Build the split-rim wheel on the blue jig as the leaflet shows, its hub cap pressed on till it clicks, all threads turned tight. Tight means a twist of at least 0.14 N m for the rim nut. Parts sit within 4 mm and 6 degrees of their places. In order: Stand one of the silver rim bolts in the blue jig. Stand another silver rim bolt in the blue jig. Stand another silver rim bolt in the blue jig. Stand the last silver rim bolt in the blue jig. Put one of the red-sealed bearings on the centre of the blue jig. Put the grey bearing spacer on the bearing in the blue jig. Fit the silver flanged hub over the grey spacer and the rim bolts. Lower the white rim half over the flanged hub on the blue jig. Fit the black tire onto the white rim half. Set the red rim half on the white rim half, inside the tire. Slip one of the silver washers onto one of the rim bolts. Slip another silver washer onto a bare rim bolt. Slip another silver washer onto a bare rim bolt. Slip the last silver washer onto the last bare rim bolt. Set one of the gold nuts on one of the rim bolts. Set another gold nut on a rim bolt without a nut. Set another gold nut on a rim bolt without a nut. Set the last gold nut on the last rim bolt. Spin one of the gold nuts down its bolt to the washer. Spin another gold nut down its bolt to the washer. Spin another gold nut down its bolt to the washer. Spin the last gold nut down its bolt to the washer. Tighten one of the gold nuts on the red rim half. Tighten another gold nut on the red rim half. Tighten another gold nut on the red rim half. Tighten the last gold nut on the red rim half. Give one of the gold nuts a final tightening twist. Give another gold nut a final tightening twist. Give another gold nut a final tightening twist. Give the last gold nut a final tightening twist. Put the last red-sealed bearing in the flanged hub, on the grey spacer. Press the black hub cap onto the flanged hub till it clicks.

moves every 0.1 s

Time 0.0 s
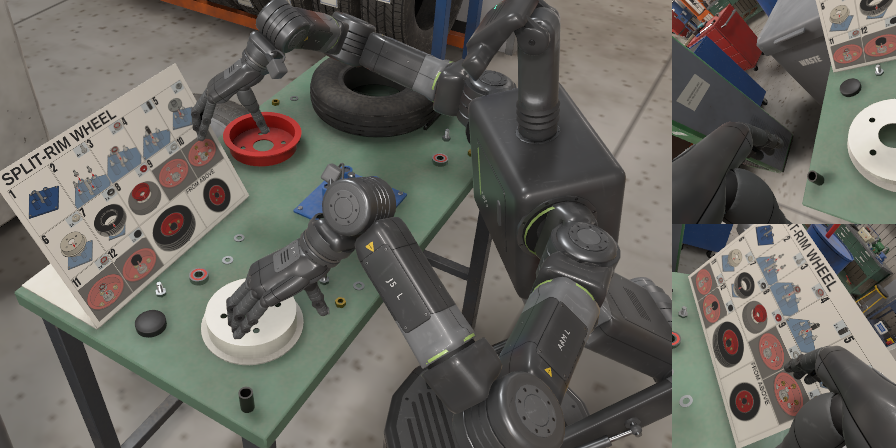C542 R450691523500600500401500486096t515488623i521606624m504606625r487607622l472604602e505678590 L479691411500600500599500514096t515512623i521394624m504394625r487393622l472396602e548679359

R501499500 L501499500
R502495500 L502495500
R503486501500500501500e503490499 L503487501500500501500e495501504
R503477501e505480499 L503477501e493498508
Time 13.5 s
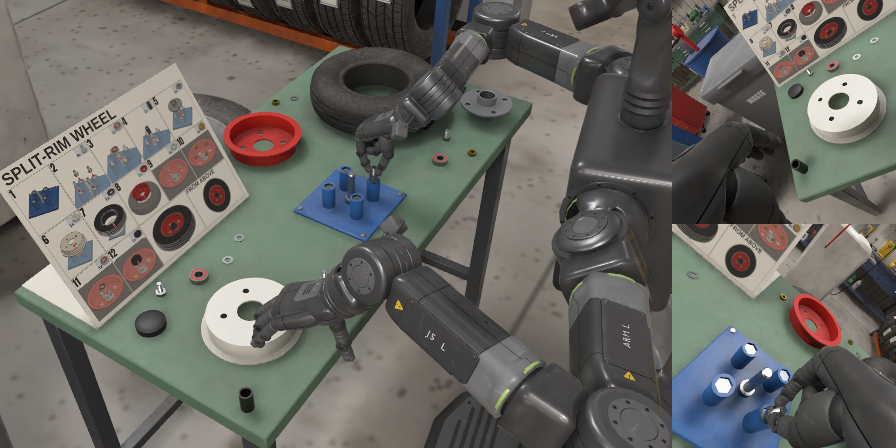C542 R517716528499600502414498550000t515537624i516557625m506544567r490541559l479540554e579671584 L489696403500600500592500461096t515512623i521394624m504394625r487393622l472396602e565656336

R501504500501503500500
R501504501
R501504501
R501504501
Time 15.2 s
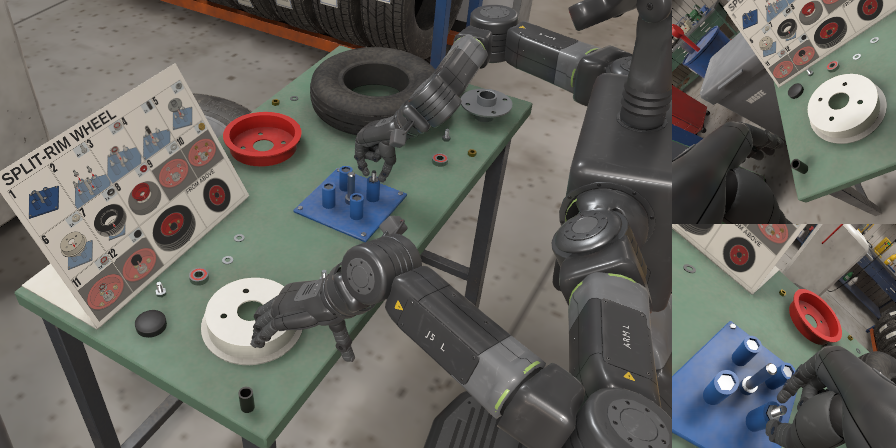C542 R517719528499600502414498552009t515529625i515564626m507543570r490541561l478540556e578672583 L489696403500600500592500462096t515512623i521394624m504394625r487393622l472396602e565656336

Rm500500504r500500502
Rl500500502
Rr500500502
Rm500500501
Rr500500502l500500501
hold
Rl501499501
hold
Rr500500501
hold
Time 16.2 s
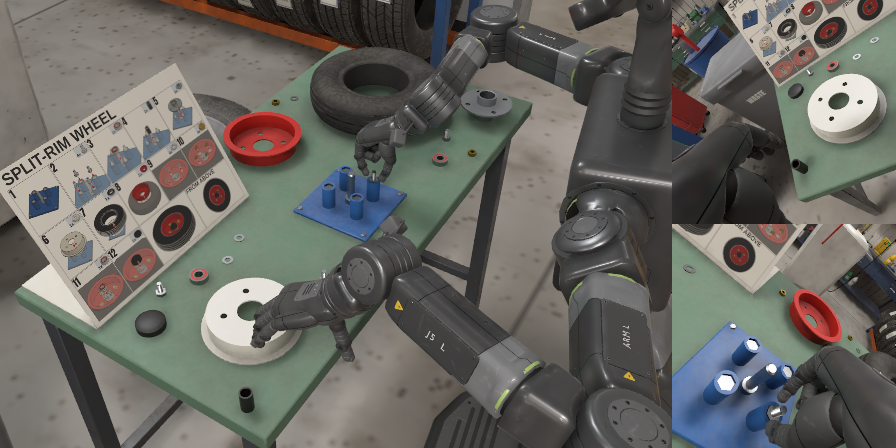C542 R517719528499600502414498552010t515529625i515565626m507543574r491540566l479539559e578672583 L489696403500600500592500462096t515512623i521394624m504394625r487393622l472396602e565656336

R503497507
R508492519499498500500
R515492534499497500500
R520497544499497500500
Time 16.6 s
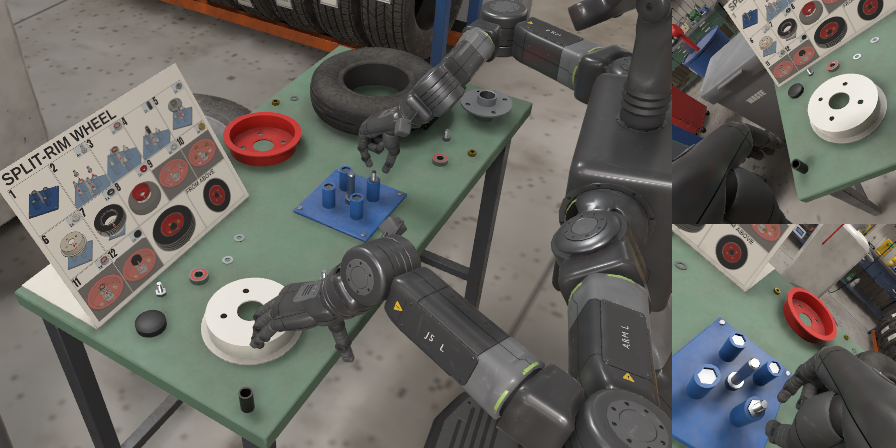C542 R520717535499600502413499550010t515529625i515565626m507543574r491540566l479539559e586671589 L489696403500600500592500462096t515512623i521394624m504394625r487393622l472396602e565656336

R523501549499497500500
R524503549499497500500
R526503548500497500500
R529503547500497500500
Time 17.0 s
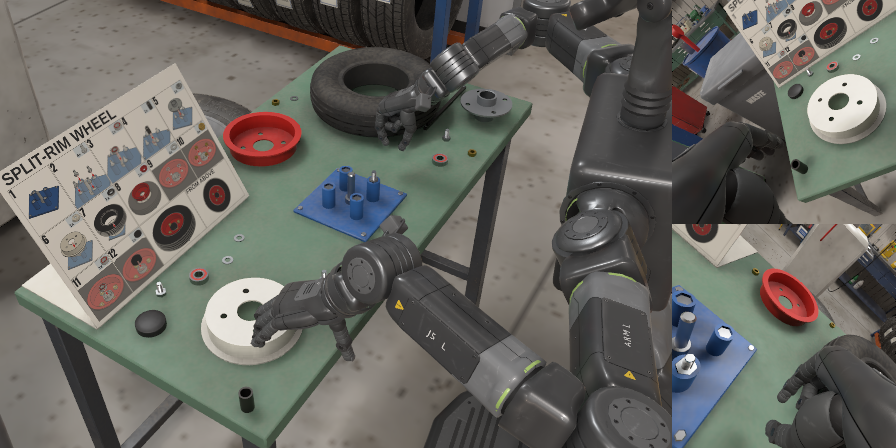C542 R530718555499600501411499546010t515529625i515565626m507543574r491540566l479539559e610671598 L489696403500600500592500462096t515512623i521394624m504394625r487393622l472396602e565656336

R533503545500497500500
R537503542499497500500
R540503537499497500500
R542503534500497500500
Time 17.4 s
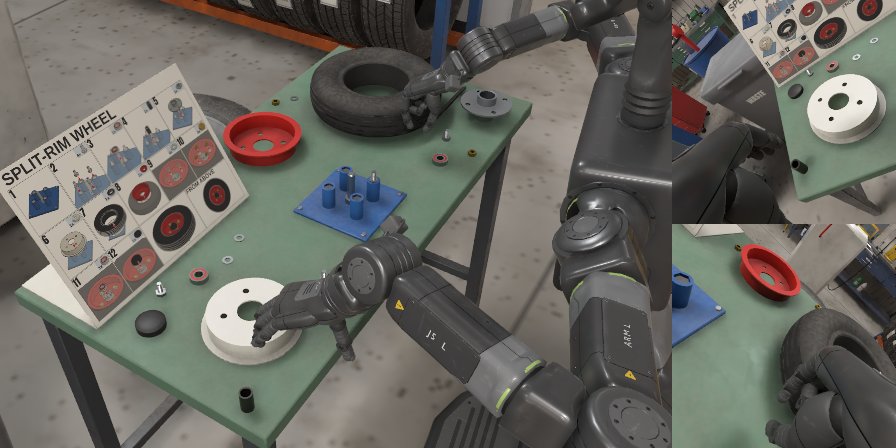C542 R545720573499600500409499542010t515529625i515565626m507543574r491540566l479539559e638669599 L489696403500600500592500461096t515512623i521394624m504394625r487393622l472396602e565656336

R540503529500497500500
R536503525
R526501518499498500500
R512501509
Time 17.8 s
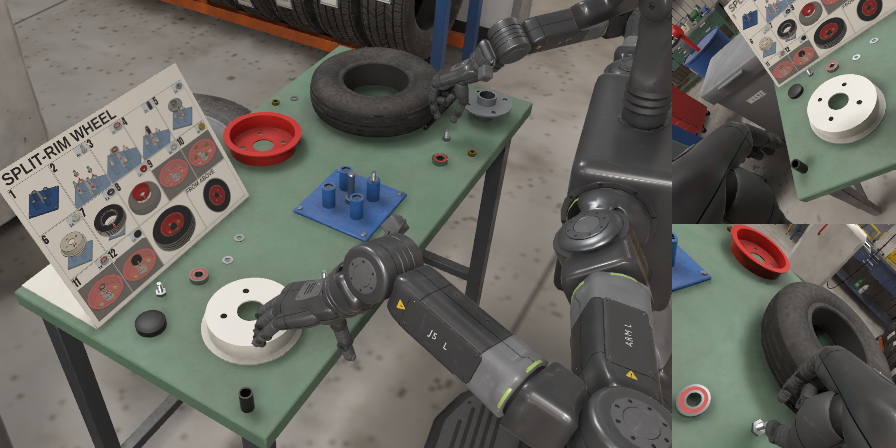C542 R560721583499600500408499539010t515529625i515565626m507543574r491540566l479539559e659666593 L489696403500600500592500462096t515512623i521394624m504394625r487393622l472396602e565656336

R502500503500500499500
hold
hold
hold
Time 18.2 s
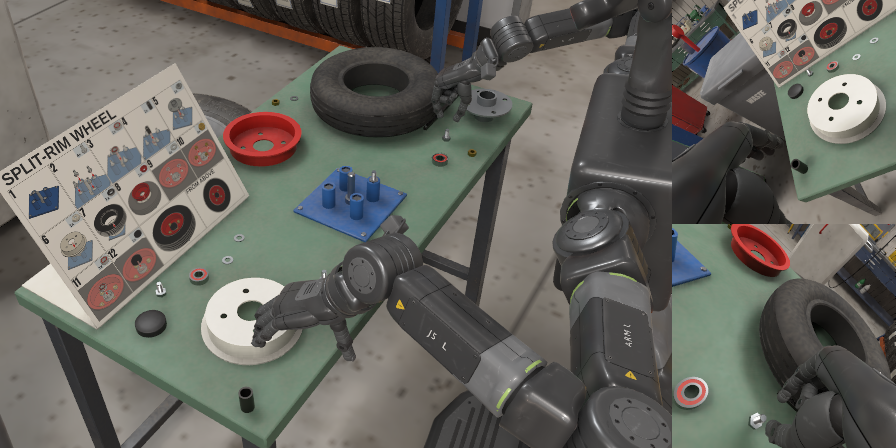C542 R561721583500600500408500539010t515529625i515565626m507543574r491540566l479539559e660666593 L489696403500600500592500462096t515512623i521394624m504394625r487393622l472396602e565656336

hold
R498500500
hold
hold
hold
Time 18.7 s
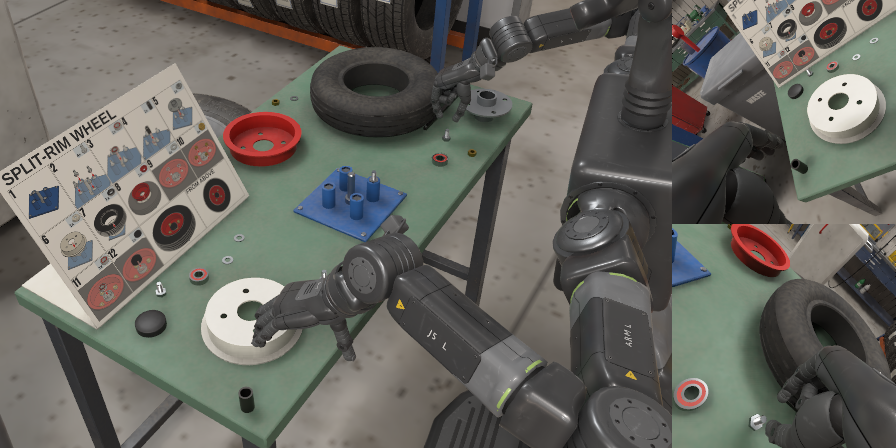C542 R560721583500600500408500539010t515529625i515565626m507543574r491540566l479539559e660666593 L489696403500600500592500462096t515512623i521394624m504394625r487393622l472396602e565656336

R500514500
R501527500
R501528499
R499519500
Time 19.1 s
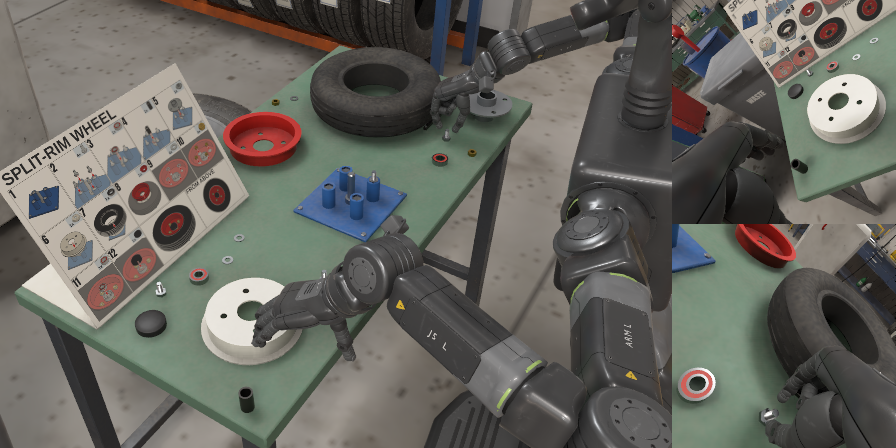C542 R561728583500600500408500539010t515529625i515565626m507543574r491540566l479539559e659666594 L489696403500600500592500462096t515512623i521394624m504394625r487393622l472396602e565656336

R499509500
hold
hold
Rt500504500i500496500
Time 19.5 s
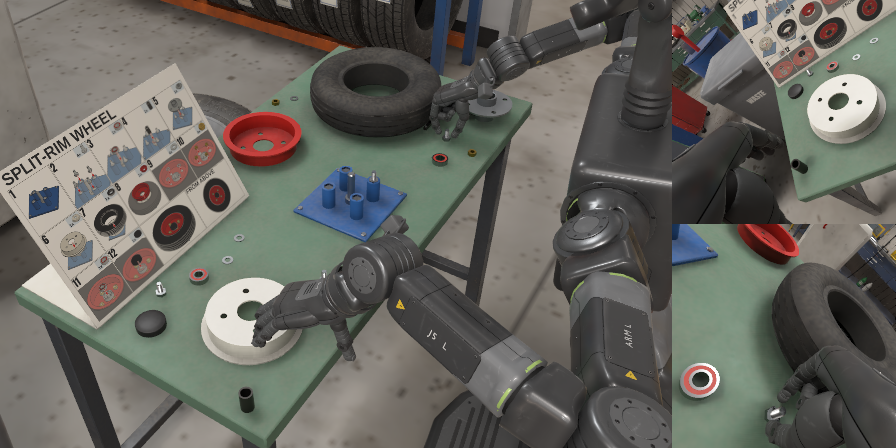C542 R561732583500600500408500539010t515529625i515565626m507543574r491540566l479539559e658667594 L489696403500600500592500462096t515512623i521394624m504394625r487393622l472396602e565656336

Rt500507500i500494500
Ri501494500
Rt500506500i501494500
Rt500506500i501494500
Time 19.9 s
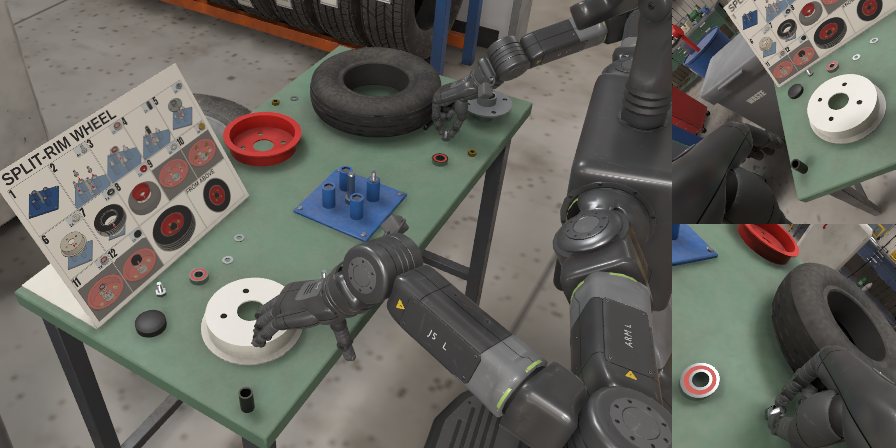C542 R561731583500600500408500539000t515536625i516558626m507543574r491540566l479539559e658667594 L489696403500600500592500462096t515512623i521394624m504394625r487393622l472396602e565656336

Rt500504500
Rt501505498i501495498m500500499r499500499
Rt501507497i501493497m500500497r500500497l500500498
Rt501509497i501492497r500500497
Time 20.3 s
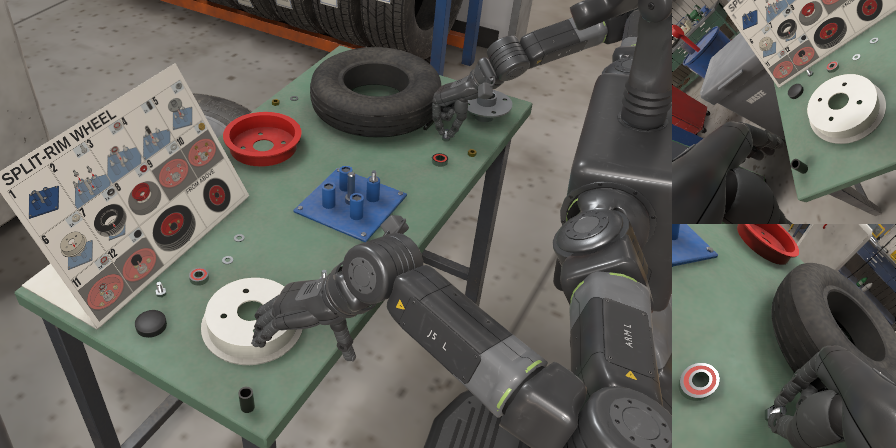C542 R561731583500600500408500539000t515537625i516557626m507543572r490540564l479539558e658667594 L489696403500600500592500462096t515512623i521394624m504394625r487393622l472396602e565656336

Rt501510498i501491498m500500497r500500497l500500497
Rt501509498m500500497r500500497
Rm500500497r500500497l500500498
Rt501507498i501492498r500501498l500501498
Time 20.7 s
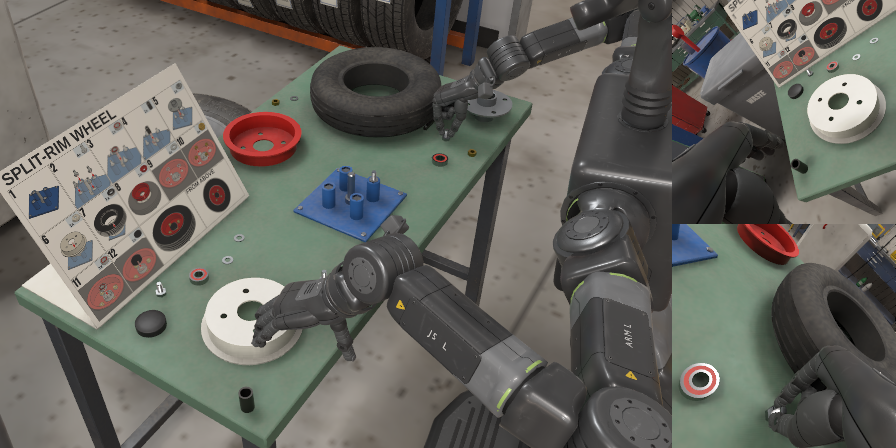C542 R561731583500600500408500539000t514537625i516556626m507543568r490540561l479539555e658667594 L489696403500600500592500462096t515512623i521394624m504394625r487393622l472396602e565656336

Rm500501499
R496493497500499500500
R489479491500497500500
R479473481500495500500
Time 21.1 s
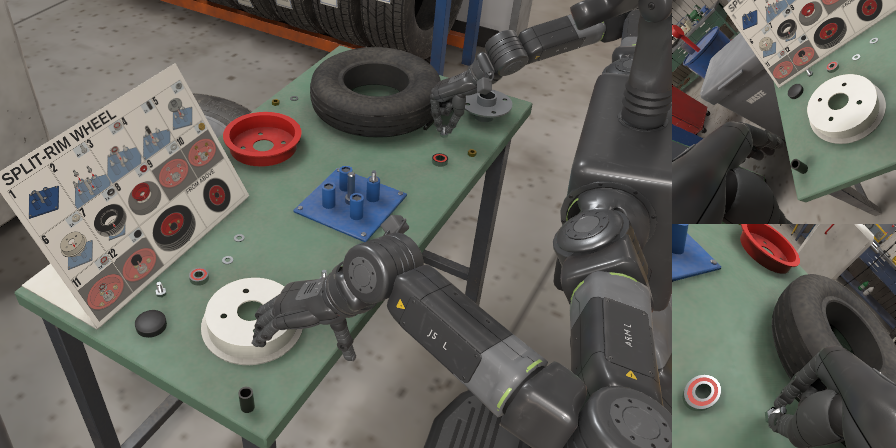C542 R558726581499600500407499536000t514537625i516556627m507544568r490541560l479540554e657667594 L489696403500600500592500462096t515512623i521394624m504394625r487393622l472396602e565656336

R468478471500493499500
R459485464500491499500e446505514
R457487463500491500500
R458487462500491500500
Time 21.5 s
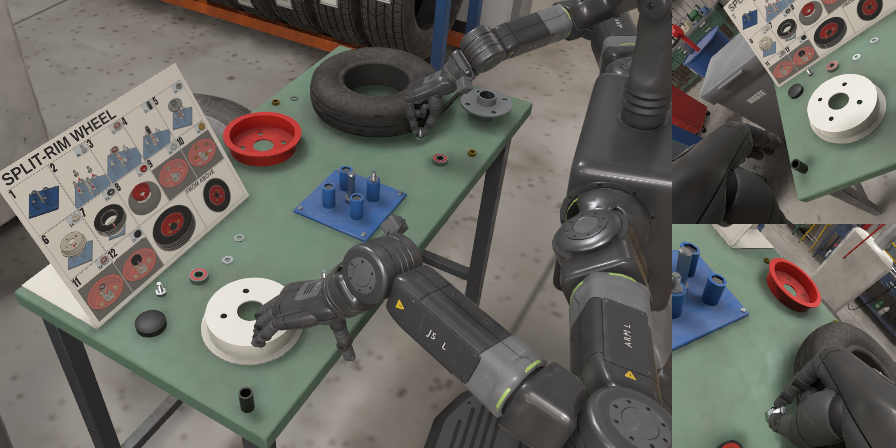C542 R542719566500600500403500524000t514537625i516556627m507544568r490541560l479540554e637669599 L489696403500600500592500462096t515512623i521394624m504394625r487393622l472396602e565656336

R459487461500491500500
R458487462500490501500
R459487463500490501500
R459487462500491500500e445495490
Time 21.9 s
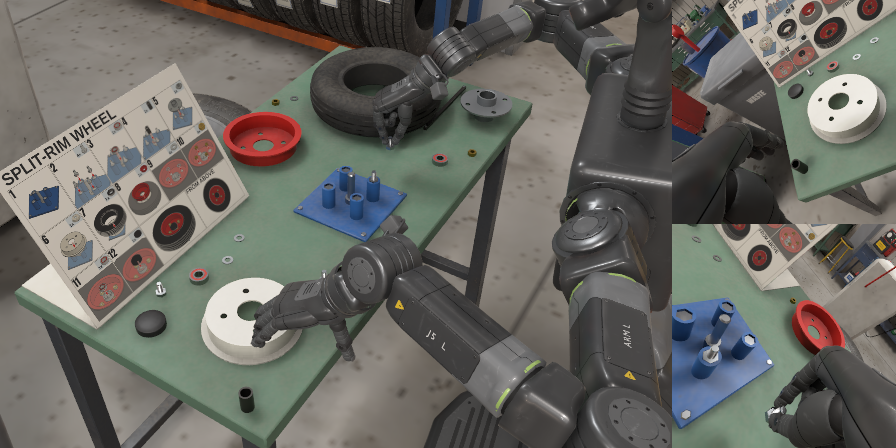C542 R524714550500600500401500511000t514537625i516556627m507544568r490541560l479540554e613669598 L489696403500600500592500462096t515512623i521394624m504394625r487393622l472396602e565656336

R459487462500491500500e445493485
R459486462500491500500e448493482
R459486463500491501500
R460488463499491501500
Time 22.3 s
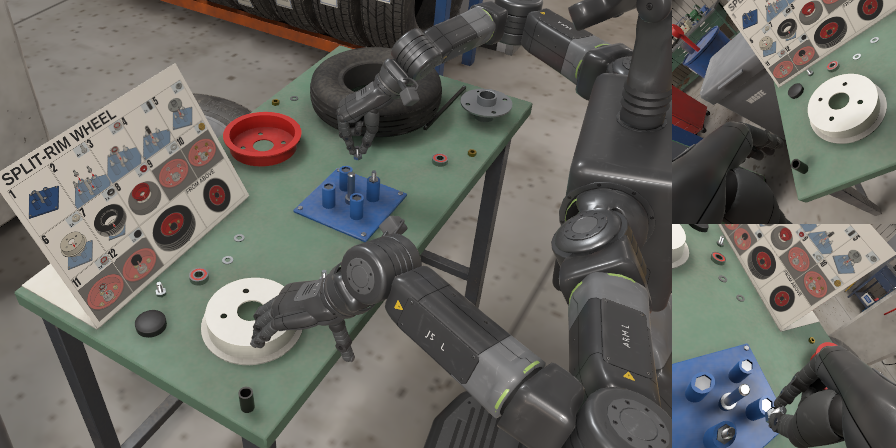C542 R507709533501600500400501497000t514537625i516556627m507544568r490541560l479540554e590666591 L489696403500600500592500462096t515512623i521394624m504394625r487393622l472396602e565656336

R460491462499490501500
R468502470500492501500
R481520483500495501500
R492526493
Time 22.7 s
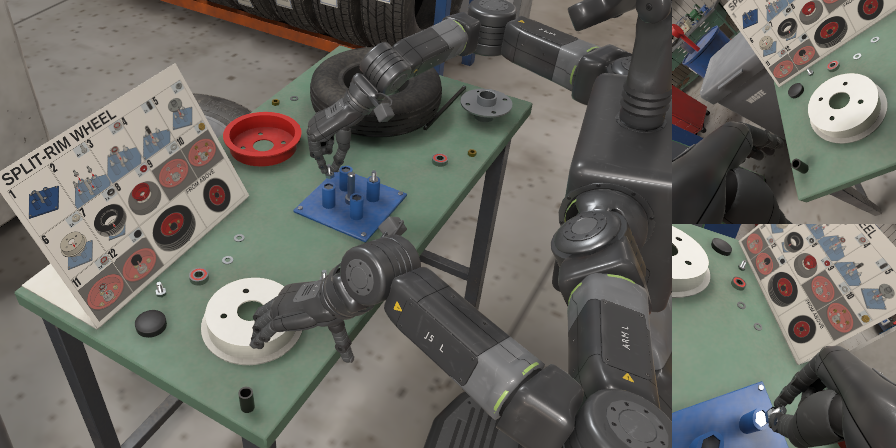C542 R495713522501600500401501487000t514537625i516556627m507544568r490541560l479540554e576668582 L489696402500600500592500462096t515512623i521394624m504394625r487393622l472396602e565656336

R499515499t502508498i501492497
hold
Rt503508498i501493498
hold
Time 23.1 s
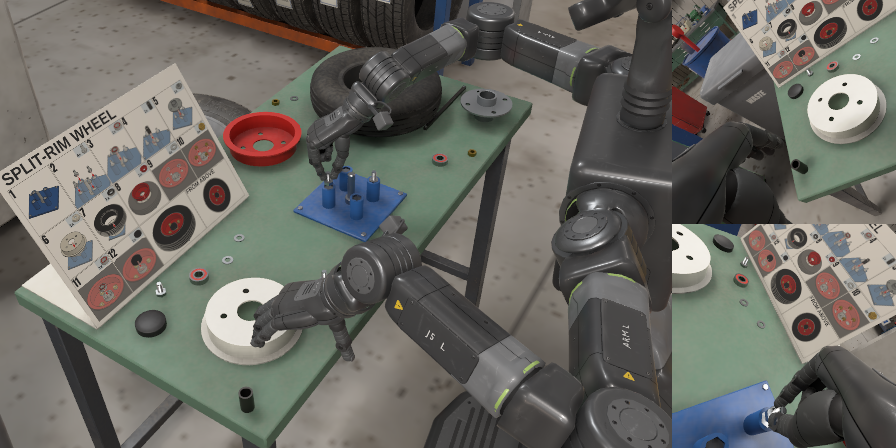C542 R495715522500600500401500487000t515537625i516556626m507544568r490541560l479540554e575670581 L489696403500600500592500461096t515512623i521394624m504394625r487393622l472396602e565656336

hold
hold
R501499502
R502499502
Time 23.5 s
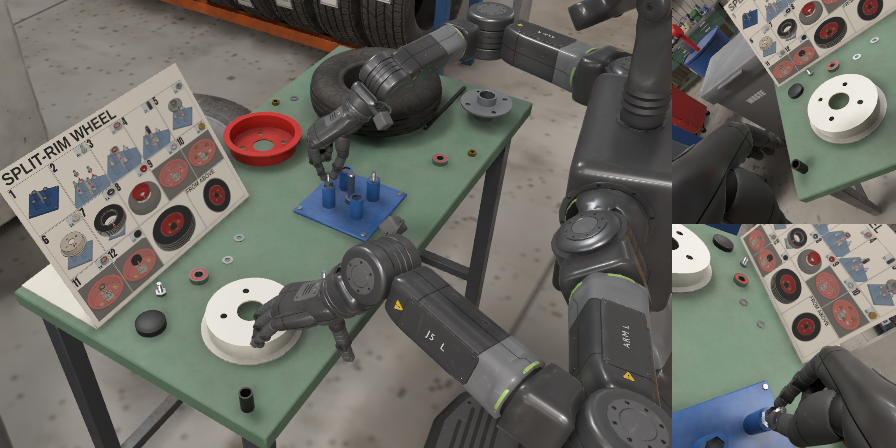C542 R495715522500600500401500487000t516537625i516556627m507544568r490541560l479540554e576670581 L489696403500600500592500462096t515512623i521394624m504394625r487393622l472396602e565656336

hold
Rt500507498
hold
hold
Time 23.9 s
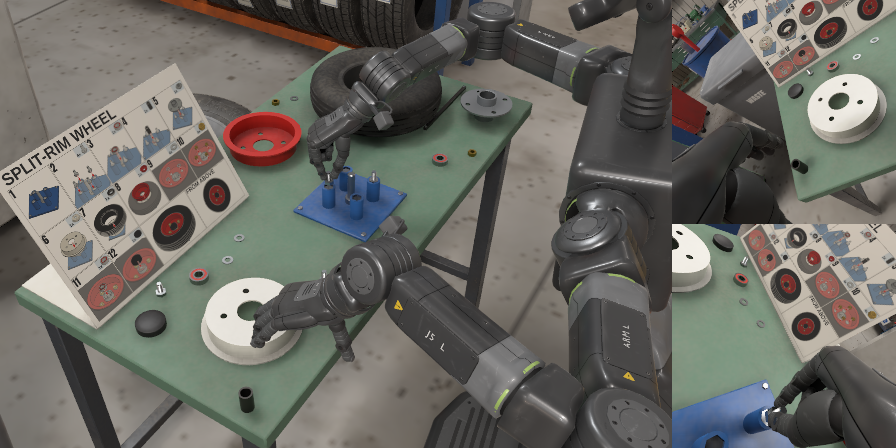C542 R495715522500600500401500487000t515537625i516556627m507544568r490541560l479540554e576670582 L489696403500600500592500462096t515512623i521394624m504394625r487393622l472396602e565656336

R501500501500503501500
R501501501500507503500
R502501501499508504500
R502501501499507504500
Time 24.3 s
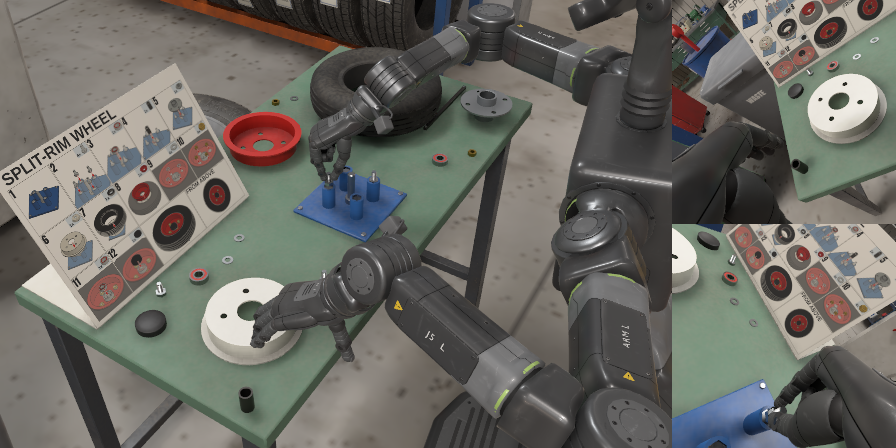C542 R495716522496600499400496496000t515537625i516556627m507544568r490541560l479540554e576671582 L489696403500600500592500462096t515512623i521394624m504394625r487393622l472396602e565656336

R501500501
hold
hold
R501500500500501500500
R501502500500504501500
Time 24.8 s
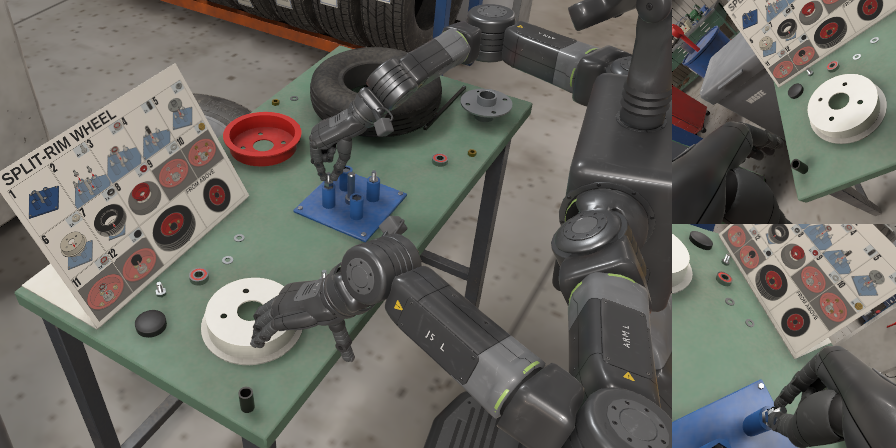C542 R495716523495600499400495499000t515537625i516556627m507544568r490541560l479540554e576671582 L489696403500600500592500462096t515512623i521394624m504394625r487393622l472396602e565656336

R501504500500504501500
R500505500
R500504501
R501504501
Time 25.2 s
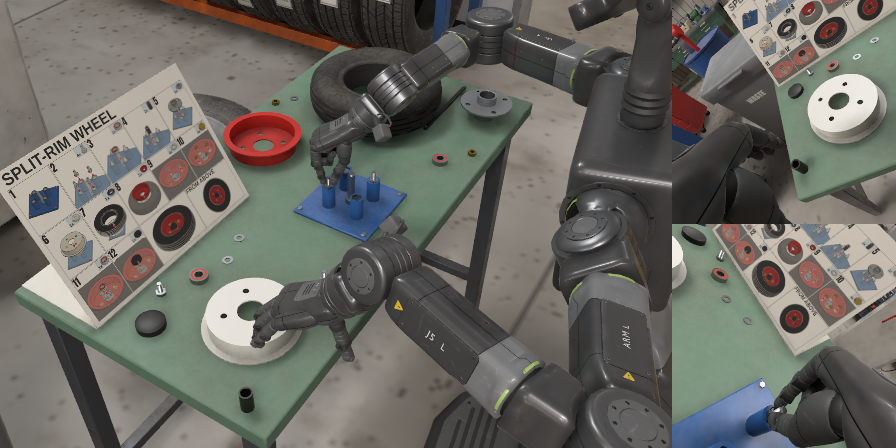C542 R495718522494600500400494502000t515537625i516556627m507544568r490541560l479540554e576672581 L489696403500600500592500462096t515512623i521394624m504394625r487393622l472396602e565656336

R501503501
hold
hold
Rt501503499i501496499
Rt500499500i500499500
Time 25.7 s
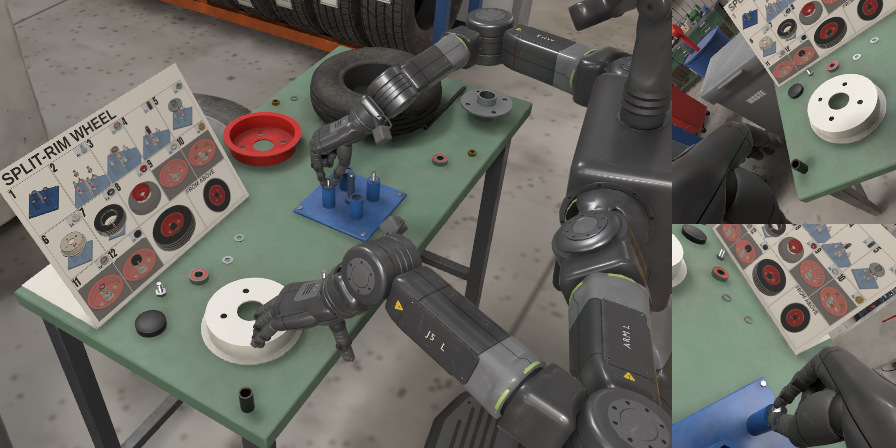C542 R495719522494600500400494502000t515537625i516556627m507544568r490541560l479540554e576673581 L489696403500600500592500462096t515512623i521394624m504394625r487393622l472396602e565656336

Ri500501500
Rt500499500i500502500
Rt500498500i500503500
Rt500497500i499505500
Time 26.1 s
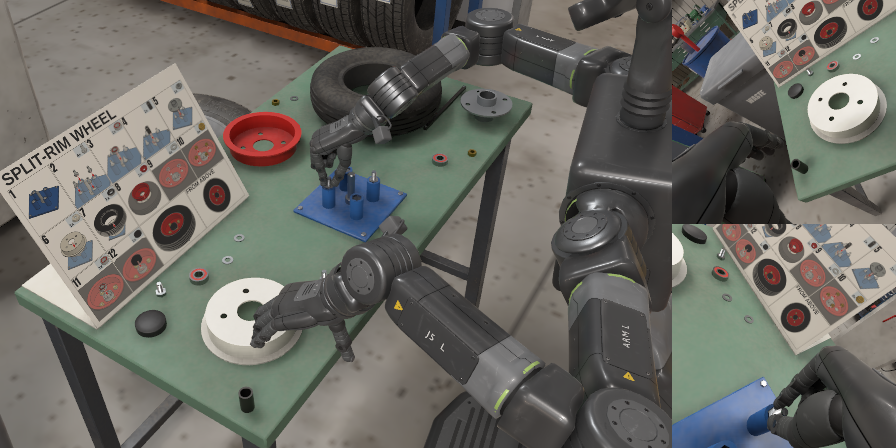C542 R495719522494600500400494502001t515534625i516556627m507544568r490541560l479540554e576673581 L489696403500600500592500462096t515512623i521394624m504394625r487393622l472396602e565656336

Rt500493499i498514500m500500502r500500502l500500502
Rt500493499i498515497m500499504r500500503l500499503
R501499501t500496499i499507497m500499505r500500503l501498503
Rt500499500i500500499m500500502l501499503
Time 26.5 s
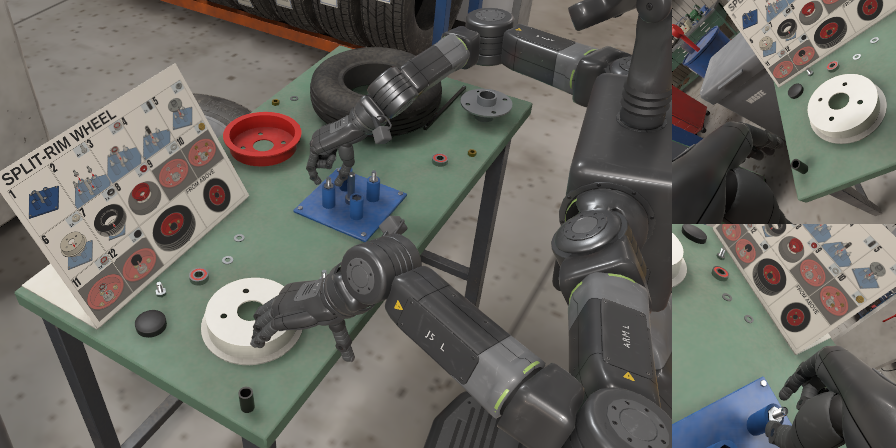C542 R495719522494600500400494502012t515528624i515568625m507543572r490541563l479539558e576673581 L489696403500600500592500462096t515512623i521394624m504394625r487393622l472396602e565656336

Rm499500502r500500502l500500502
hold
Ri500498500r500500502l500500501
Rr500499501
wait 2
Lm500501500
Li498500500m500515500r500508501l500501501
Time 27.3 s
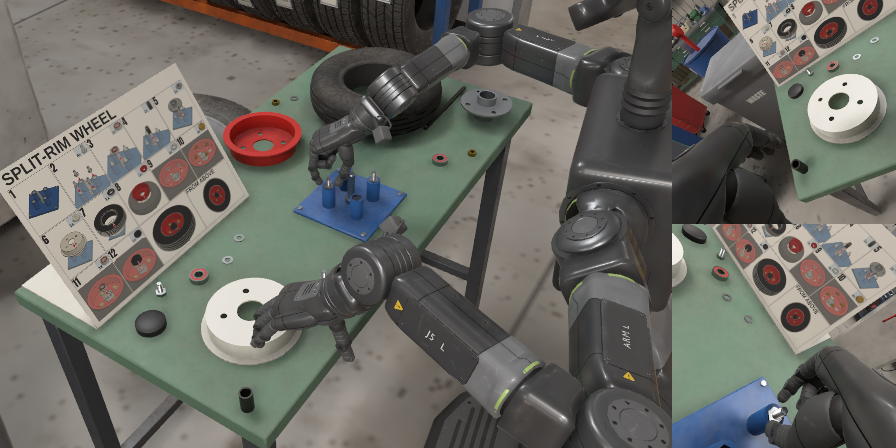C542 R495719522494600500400494502011t515528625i515565625m506543573r490540566l479539560e576673581 L489696403500600500592500462096t515512623i521394624m504394625r487393622l472396602e565656336

Li496500500m500547485r500538496l502520507
Li495500500m501554465r502562471l505552498
Lm502540454r502552451l507562471
Li498500500m502516466r503524452l505539452
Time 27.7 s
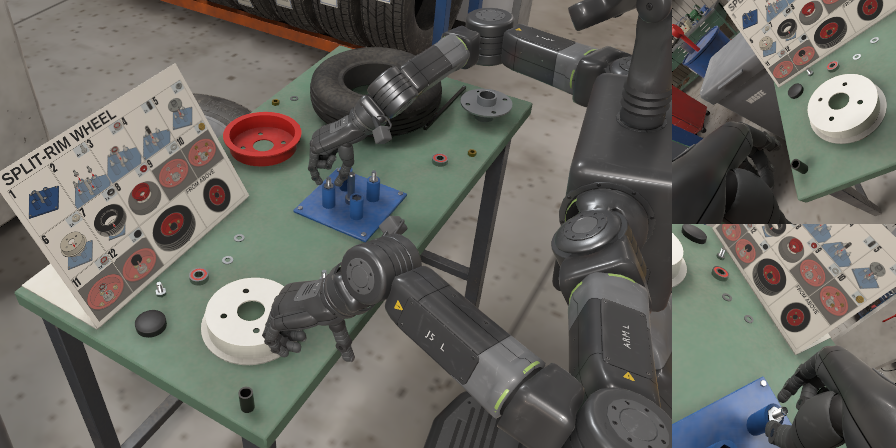C542 R495719522494600500400494502011t515528625i515565625m506543573r490540566l479539560e576673581 L489696403500600500592500462073t515512623i516396624m505452591r489456593l477450598e565656336

Lr501504474l501512463
Ll500499484
Lm500500498r500500498l501500498
R501493501 L498497503t500497501i500503501m500500499r500500499l501499498
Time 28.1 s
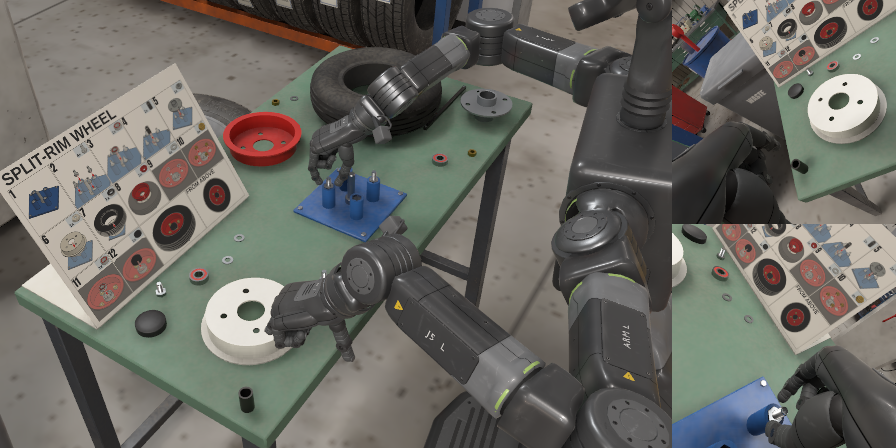C542 R495719522494600500400494502011t515528625i515565625m506543573r490540566l479539560e576673581 L489696403500600500592500462072t515512623i515394624m506456575r490460567l479462561e565656336

R501484501 L493493507t500492502i500507502m500500498r500500498l501500497
R505476505500501500500 L488494513t500497501i500503501m500501500r500500499l500499498
R511475511 L483501517500499500500
R517479518500502499500 L480506519t500499500i500503500m500500501
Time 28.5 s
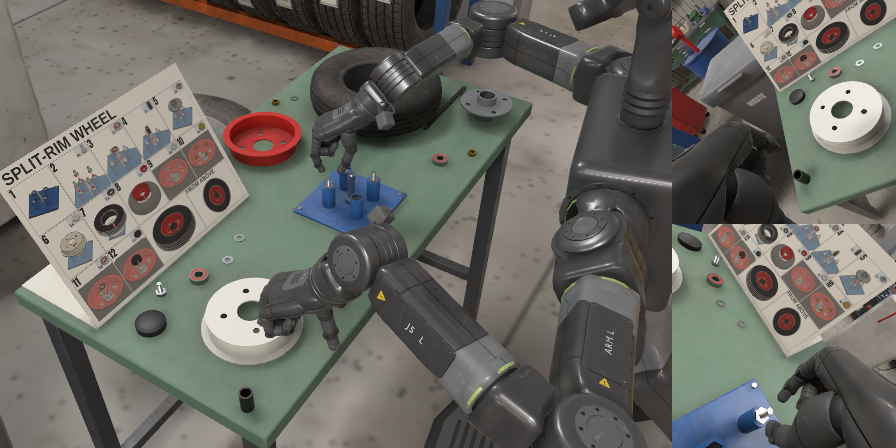C542 R497711524494600500400494503011t515528625i515565625m506543573r490540566l479539560e578669583 L484695407500600501592500462065t515508624i515398625m506457574r490460565l479461559e556661338

R522486522500503499500 L479507520t500492502i500509502m500500499r500500499l500500499
R525492525500504499500 L480507520499499500500t500496500i500504500m500499500r500500501l500501500
R526495526500504499500 L481507519t500494501i500506501m500500499r500499500l501500500
R526495526500504499500 L480507519500499501500t500485501i500516501m500500497r500499498l500500498
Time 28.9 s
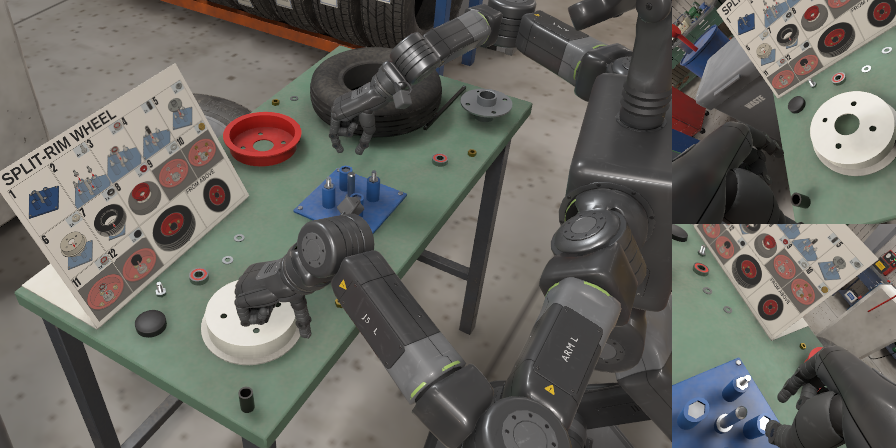C542 R506707534495600500400495508011t515528625i515565625m506543573r490540566l479539560e588667590 L475698415501600500593499463056t515502625i515406626m506456574r490460566l479461559e542670345

R526494525500504499500 L480507518500499501500t500500499i500500499m500500501r500500501l500500501
R525494526499504499500 L480507519t500503498i500497498l500500501e477513518
R525495527500503499500 L480507519t500505498m500500502
R524495527500503499500 L480507519500499501500t500498499i500502499
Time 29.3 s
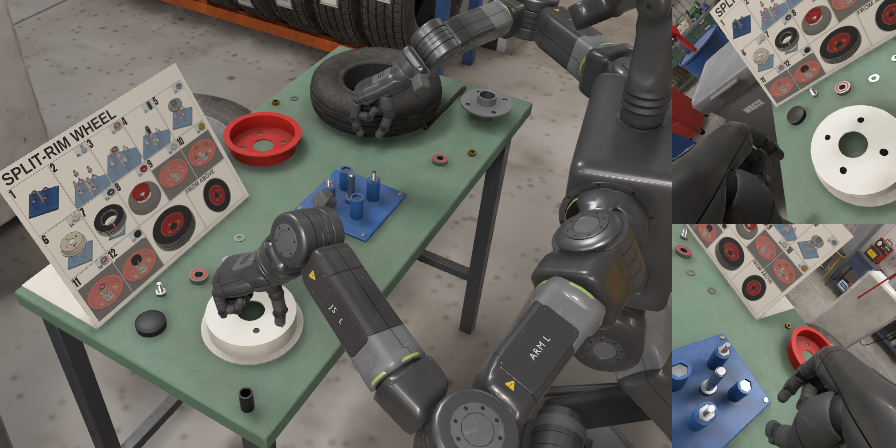C542 R517705545496600500401496514011t515528625i515565625m506543573r490540566l479539560e601666596 L466702423500600500593500464052t515500624i515409625m506456574r490460566l479461560e532676352

R523495527500503500500 L481508519t500495500i500506500
R523494528500504500500 L481507519t500483500i500518500m500500497r500500497l500500498
R523495528500504499500 L480507518500499500500t500497500i500502500m499500500r500500499l501500500
R523494528500504499500 L480507518t500499500i500501500m500500501
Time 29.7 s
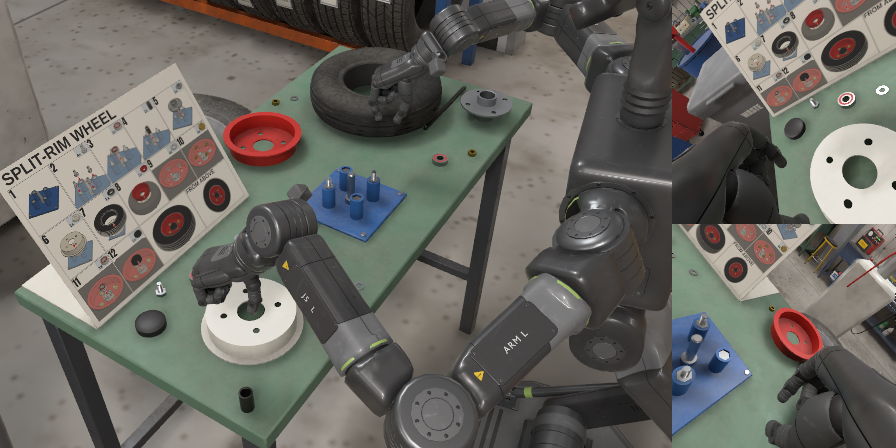C542 R525704555496600500402496518011t515528625i515565625m506543573r490540566l479539560e615666599 L458705430500600500594500465035t515489624i515421625m506456573r490460565l479461559e524681361

R522495528500503499500 L480507518500499501500t500501500i500496500r500500501l500500501
R522494528500503499500 L480507519t499500500i500501500
R523495528500503499500 L480507519500499501500t500492500i500509500m500500499r500500499l500500499
R523495527500504499500 L480507518t500498500i500502500m500500499r500500501l501500500
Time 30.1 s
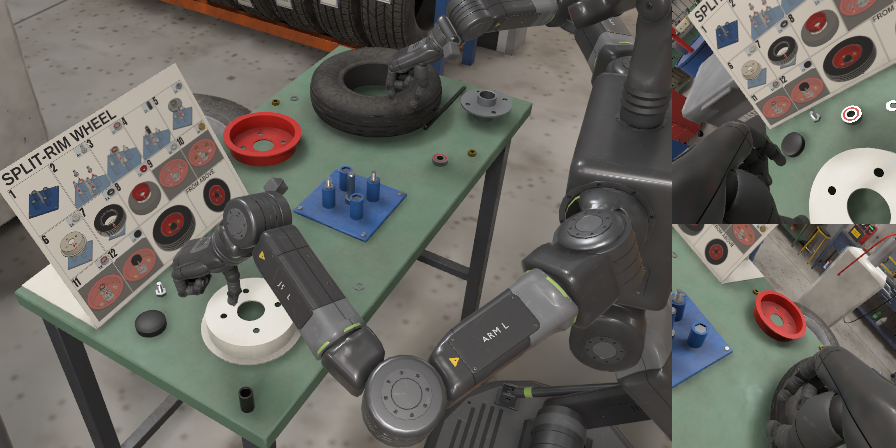C542 R534702567497600500403497523011t515528625i515565625m506543573r490540566l479539560e629666600 L449709437500600500594500466038t515490624i515418625m506457574r490460566l479461559e518685371

R525495527500504499500 L480508518t500496500i500502500m499500500r500500501l500500501
R525494525500503500500 L480507518500499501500t500496500i500502500m500500501l500500501
R526494524500503500500 L480507518t500496500
R527495522500504499500 L480507518500499500500t500496500i500505500
